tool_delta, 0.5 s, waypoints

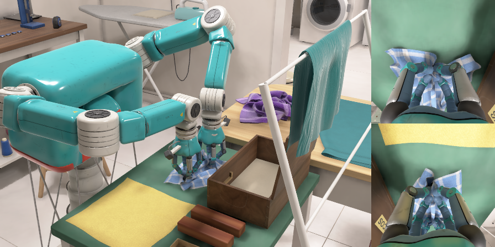R -4 701 1110, 1 100 3, -20 -2 98, 7, tips 0 -12 122, 7 0 120, 0 9 120, -8 0 120. L 72 726 1218, -1 100 0, 99 1 14, 6, tips 0 9 120, 9 0 116, 0 -10 116, -10 0 117. Base. Camera 737, -1 44 90, 100 1 0

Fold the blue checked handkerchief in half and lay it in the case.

R489499460499500500493t500520486i475500479m500473479r526500480 L499510450500502500495t500482489i482500489m500519488r520500486 B500500500
